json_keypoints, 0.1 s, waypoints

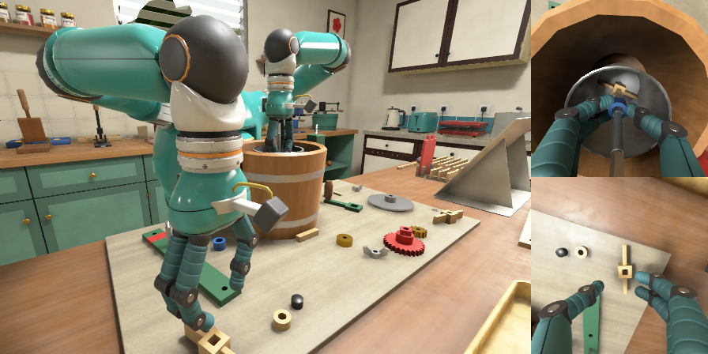R 623 -396 95, -1 0 -100, 20 -98 0, 42, tips 0 -30 146, 12 29 147, -12 29 147. L 426 -92 180, -1 -1 -100, 35 -94 0, 15, tips 0 16 145, 12 -15 146, -12 -17 146. Base. Camera 825 -518 296, -69 67 -28, 69 72 0
{"right": {"points": [623.8, -395.9, 214.9, 616.8, -365.4, 95.0, 629.1, -426.3, 94.9], "thumb": [0.0, -30.1, 145.6], "index": [11.5, 29.1, 147.0], "middle": [-11.5, 29.0, 146.6]}, "left": {"points": [427.3, -91.0, 300.5, 432.5, -108.0, 180.5, 420.3, -75.3, 180.4], "thumb": [0.0, 16.3, 145.2], "index": [11.5, -14.6, 146.4], "middle": [-11.5, -16.8, 146.3]}, "base": [0.0, 0.0, 0.000]}

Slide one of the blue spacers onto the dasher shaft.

{"right": {"points": [626.4, -402.9, 189.4, 619.4, -372.7, 69.4, 631.6, -433.1, 69.3], "thumb": [0.0, -30.4, 145.6], "index": [11.5, 29.2, 146.9], "middle": [-11.5, 29.2, 146.5]}, "left": {"points": [425.8, -91.1, 302.1, 433.0, -108.8, 182.1, 419.7, -74.3, 182.0], "thumb": [0.0, 18.1, 145.3], "index": [11.5, -16.3, 146.5], "middle": [-11.5, -18.4, 146.3]}, "base": [-0.6, 0.3, 0.000]}
